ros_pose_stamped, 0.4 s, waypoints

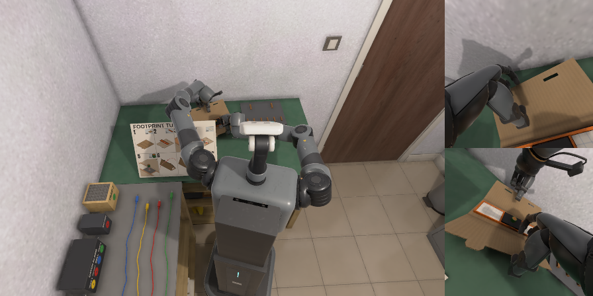R 581 245 889, 2 11 -99, 86 51 8, 31, tips 18 13 108, 27 78 109, 6 44 75, -13 40 66. L 710 410 898, 2 -8 -100, -66 -75 5, 32, tips 17 -15 108, 27 -83 113, 6 -43 75, -13 -40 67. Base. Camera -421 -17 2026, 59 17 -79, 25 -97 -2
right_pose: {position: {x: 0.5807, y: 0.2446, z: 0.8893}, orientation: {x: -0.494, y: -0.868, z: -0.056, w: 0.018}}
right_gripper: {position: 0.0311}
right_thumb: {thumb_x: 0.0178, thumb_y: 0.0133, thumb_z: 0.1083}
right_index: {index_x: 0.0268, index_y: 0.0781, index_z: 0.1088}
right_middle: {middle_x: 0.0056, middle_y: 0.0436, middle_z: 0.0749}
right_ring: {ring_x: -0.0131, ring_y: 0.0401, ring_z: 0.0663}
left_pose: {position: {x: 0.7098, y: 0.4104, z: 0.8984}, orientation: {x: 0.935, y: -0.352, z: 0.022, w: 0.033}}
left_gripper: {position: 0.0319}
left_thumb: {thumb_x: 0.0175, thumb_y: -0.0150, thumb_z: 0.1082}
left_index: {index_x: 0.0272, index_y: -0.0833, index_z: 0.1126}
left_middle: {middle_x: 0.0056, middle_y: -0.0435, middle_z: 0.0750}
left_ring: {ring_x: -0.0131, ring_y: -0.0401, ring_z: 0.0669}
base: {forward: 0.0000, left: 0.0000, turn_left: 0.000}

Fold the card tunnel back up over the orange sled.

right_pose: {position: {x: 0.5749, y: 0.2400, z: 0.8910}, orientation: {x: -0.496, y: -0.866, z: -0.057, w: 0.017}}
right_gripper: {position: 0.0291}
right_thumb: {thumb_x: 0.0191, thumb_y: 0.0149, thumb_z: 0.1073}
right_index: {index_x: 0.0270, index_y: 0.0781, index_z: 0.1087}
right_middle: {middle_x: 0.0056, middle_y: 0.0437, middle_z: 0.0750}
right_ring: {ring_x: -0.0132, ring_y: 0.0399, ring_z: 0.0659}
left_pose: {position: {x: 0.7153, y: 0.4134, z: 0.8978}, orientation: {x: 0.935, y: -0.353, z: 0.020, w: 0.036}}
left_gripper: {position: 0.0265}
left_thumb: {thumb_x: 0.0175, thumb_y: -0.0148, thumb_z: 0.1082}
left_index: {index_x: 0.0265, index_y: -0.0714, index_z: 0.1079}
left_middle: {middle_x: 0.0056, middle_y: -0.0435, middle_z: 0.0751}
left_ring: {ring_x: -0.0131, ring_y: -0.0401, ring_z: 0.0670}
